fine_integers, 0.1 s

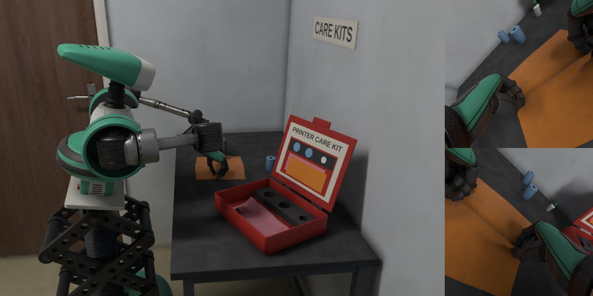R 462 138 14, 0 0 -100, 99 -14 -1, 2, tips 19 40 124, 22 55 121, 4 60 121, -13 55 116, -28 60 112. L 515 317 13, 1 0 -100, -95 32 0, 0, tips 21 -46 122, 22 -56 122, 5 -43 114, -11 -42 111, -24 -48 105. Base. Camera 111 -1280 716, 24 90 -37, 97 -26 0
46205,13831,1425,-23713,-20509,7,249,1943,4024,12373,2171,5524,12135,419,6023,12077,-1258,5519,11571,-2824,6006,11162,51463,31716,1274,-18245,25479,5,0,2071,-4632,12151,2202,-5636,12240,497,-4280,11430,-1076,-4223,11057,-2372,-4816,10500,0,0,0

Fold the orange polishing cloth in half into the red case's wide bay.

46543,13681,945,-23830,-20513,-17,0,2143,5224,11973,2071,4524,11835,419,5123,11777,-1158,4619,11271,-2724,5606,11062,51486,31836,970,-18275,25498,70,0,2125,-5103,11962,2019,-4644,11833,467,-4314,11486,-1075,-4211,11047,-2272,-4616,10300,4,-3,-3
